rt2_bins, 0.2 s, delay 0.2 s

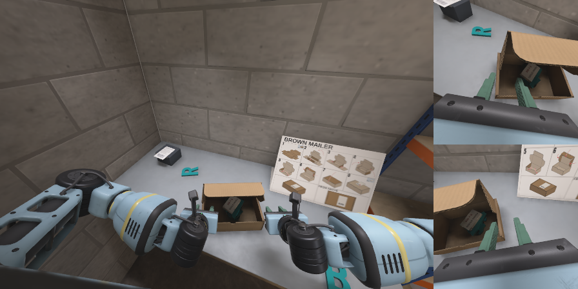R 407 -165 160, 77 3 -64, 10 -99 7, 35. L 387 89 151, 76 1 -64, -1 -100 -2, 43. Base. Camera 96 10 660, 81 9 -58, 11 -99 0

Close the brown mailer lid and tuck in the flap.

0 132 121 139 109 141 146 170 128 135 128 138 142 105 145 128 128 128
